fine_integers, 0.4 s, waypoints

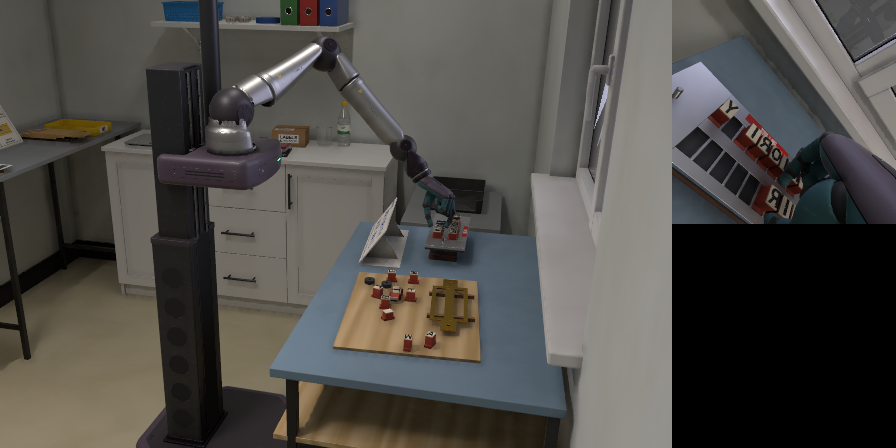R 594 212 88, 1 -23 -97, 100 1 1, 17, tips 15 24 124, 15 69 125, 6 44 65, -10 42 58, -22 41 53. Base. Camera 750 -1660 750, -22 91 -34, 97 24 1
59388,21170,8823,20841,21062,-2276,1740,1473,2414,12397,1526,6927,12529,635,4382,6457,-994,4195,5767,-2159,4083,5257,0,0,0

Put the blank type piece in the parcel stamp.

58410,12683,11823,25732,15998,-2364,2100,1479,2161,12393,1483,7203,12527,635,4298,7155,-992,4095,6413,-2121,3953,5647,-3,-24,1
